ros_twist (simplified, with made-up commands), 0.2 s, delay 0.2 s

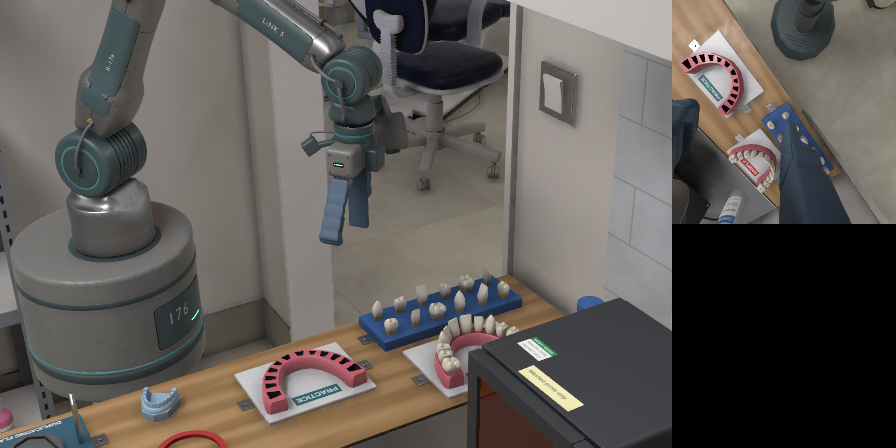R 541 -4 199, 0 0 -100, 0 100 0, 90. Camera 1175 -1347 958, -40 80 -46, 90 43 -4

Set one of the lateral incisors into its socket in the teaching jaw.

twist: {linear: {x: -0.001, y: 0.003, z: -0.090}, angular: {x: 0.00, y: 0.00, z: 0.00}}
gripper: {position: 0.090}
